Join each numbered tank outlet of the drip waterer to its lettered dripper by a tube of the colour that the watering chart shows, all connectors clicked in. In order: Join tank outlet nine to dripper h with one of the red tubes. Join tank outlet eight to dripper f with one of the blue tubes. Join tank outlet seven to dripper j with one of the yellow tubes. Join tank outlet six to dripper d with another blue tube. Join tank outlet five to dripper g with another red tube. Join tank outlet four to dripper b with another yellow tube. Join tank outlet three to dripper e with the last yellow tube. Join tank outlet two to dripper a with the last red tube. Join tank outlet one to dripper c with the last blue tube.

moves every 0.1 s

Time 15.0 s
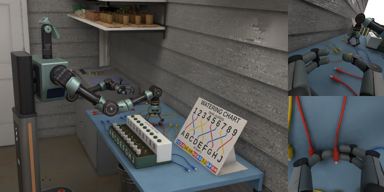C517 R521720791500600500400500495013t500484629i512514630m488514630e450681760 L480690878578510438439493421028t500523630i512478631m488478631e367694873

Rt500503501i500496501m500496501
Rt500498500i500495500m500501500
Ri500495500
Rt500503499i500498499m500497499
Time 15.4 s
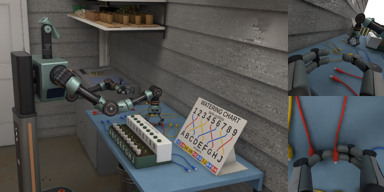C517 R521720791500600500400500495010t500484629i512509631m488513630e450681760 L480690878578510438439493421028t500523630i512478631m488478631e367694873

Rt500509496i500495497m500492497
Rt500514493i500492495m500489495
Rt500514492i500490494m500488494
hold
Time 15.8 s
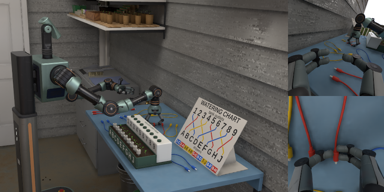C517 R521720791500600500400500494006t500487629i512509630m488511630e450681760 L480690878578510438439493421028t500523630i512478631m488478631e367694873

hold
hold
Rm500488494
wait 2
R500497500500500499500
R501491500
R502481502501502498500
R504472504502504498500
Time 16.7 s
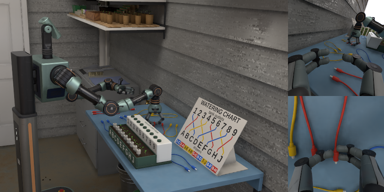C517 R522717791501600500400501495006t500487629i512509630m488511630e451680760 L480690878578511438439493421028t500523630i512478631m488478631e367694873

R504468507505511500500
R504468510507521502500
R503472513509528505500
R502476514509531507500
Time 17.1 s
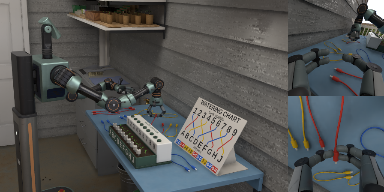C517 R524705795500600509402498521006t500487629i512509630m488511630e455674761 L480690878578510438439493421028t500523630i512478631m488478631e367694873

R502478514509532509500
R501479514509532510500
R501477514509532510500
R501474516508532511500
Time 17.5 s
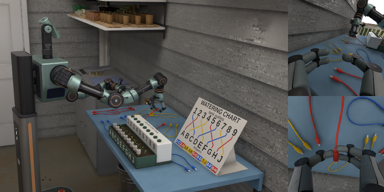C517 R525697801494597523423481561006t500487629i512509630m488511630e458668762 L480690878578510438439493421028t500523630i512478631m488478631e367694873

R500470517508531512500
R499466520508531513500
R499461521507531513500
R499457522507530514500
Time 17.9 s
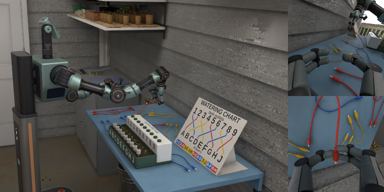C517 R526684809491592537460463584006t500487629i512509630m488511630e461660764 L480690878578510438439493421028t500523630i512478631m488478631e367694873

R497450524508530515500
R495447525508529516500
R493442528507530517500
R490443528507528518500
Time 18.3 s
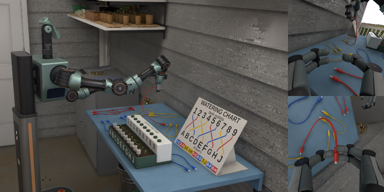C517 R525662820489585551507450586006t500487629i512509630m488511630e464648768 L480690878578510438439493421028t500523630i512478631m488478631e367694873

R487443528507527520500
R484445528506526521500
R480445530506525523500
R477448530505524525500
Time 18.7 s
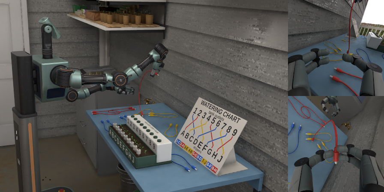C517 R520639833487577563551451570006t500487629i512509630m488511630e463636773 L480690878578510438439493421028t500523630i512478631m488478631e367694873

R474451530504522527500
R472453531503521528500
R470456529502519527500
R470458526501517527500
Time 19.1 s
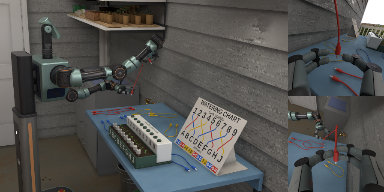C517 R509620846479567571584475548006t500487629i512509630m488511630e461627779 L480690878578510438439493421028t500523630i512478631m488478631e367694873

R473465520500513523500
R479473515499510518500
R486483509500506512500
R492492504500503506500
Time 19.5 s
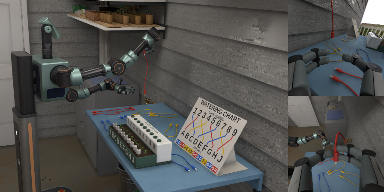C517 R501608853473561575594499534006t500487629i512509630m488511630e459621782 L480690878578510438439493421028t500523630i512478631m488478631e367694873

hold
hold
hold
hold
